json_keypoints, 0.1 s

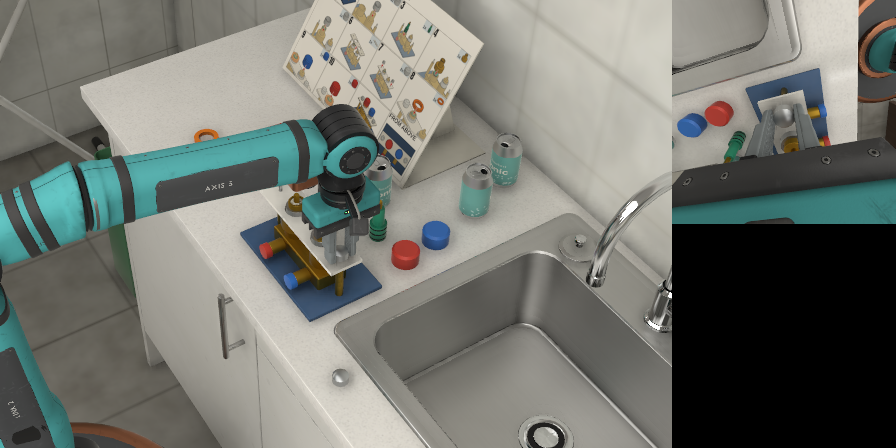R 539 116 110, 0 0 -100, -94 -35 0, 25. Camera 318 -1035 1335, 13 70 -71, 99 -17 2
{"arm": {"points": [538.5, 115.7, 230.0, 559.9, 123.6, 110.0, 517.8, 107.7, 109.9]}}

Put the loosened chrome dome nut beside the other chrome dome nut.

{"arm": {"points": [538.7, 115.7, 231.8, 544.6, 124.0, 111.8, 533.1, 107.6, 111.8]}}
